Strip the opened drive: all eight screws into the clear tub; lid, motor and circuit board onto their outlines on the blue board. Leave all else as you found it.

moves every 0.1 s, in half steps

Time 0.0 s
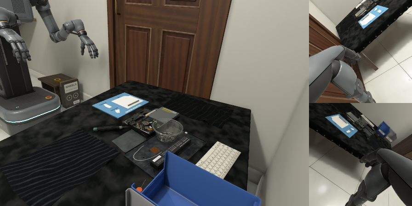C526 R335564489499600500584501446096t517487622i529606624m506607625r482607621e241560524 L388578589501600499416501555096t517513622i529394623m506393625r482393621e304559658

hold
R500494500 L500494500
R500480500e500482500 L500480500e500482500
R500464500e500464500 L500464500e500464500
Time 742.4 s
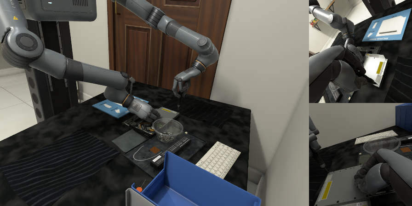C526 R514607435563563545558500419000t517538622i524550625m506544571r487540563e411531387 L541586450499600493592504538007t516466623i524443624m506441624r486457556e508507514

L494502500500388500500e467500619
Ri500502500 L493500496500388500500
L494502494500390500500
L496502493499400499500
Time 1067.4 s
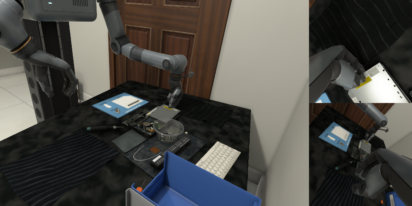C526 R434560380500600500574500567027t517525624i526569625m506569625r485569621e330507372 L533606457463576447456435438000t515459622i524446626m506446624r487460563e461543512

L501496501490502507500r500500497
L500494503483502511500
L501490504476500516500r500499497
L503488503473500519500
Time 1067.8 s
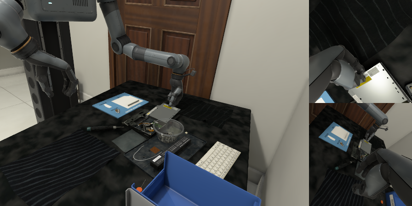C526 R434560380500600500574500567027t517525624i526569625m506569625r485569621e330507372 L533604457456565438463424447000t516458623i524448625m506447624r487459559e463543512

L503488503472500520500e518494504
L503486503470500519500m500516490r500499499e520492505
L503484503470500519500
L501480501472500520500
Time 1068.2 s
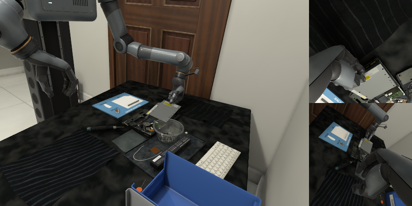C526 R434560380500600500574500567027t517525624i526569625m506569625r485569621e330507372 L534600457448542426476409465000t515459623i524449625m506448623r487458557e467541513

L501480501473500519500
L501478501472500517500
L501482501476500516500
L501486501483500511500
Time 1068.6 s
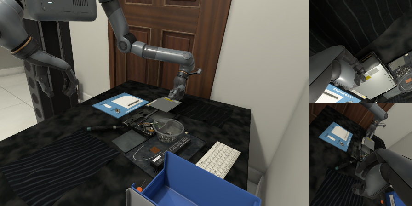C526 R434560380500600500574500567027t517525624i526569625m506569625r485569621e330507372 L533596457444522420487402482000t515459623i524449625m506448623r487458557e471540512

L500490500490500507500
L500496500494500503500
hold
hold
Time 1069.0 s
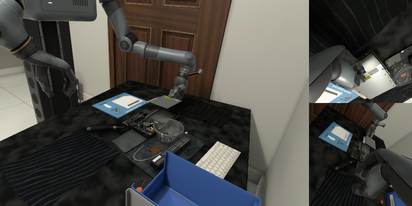C526 R434560380500600500574500567027t517525624i526569625m506569625r485569621e330507372 L534594457443514419492401489000t515459623i524449625m506448623r487458557e472539511

L492500506
L480500511
L462502522
L448502530
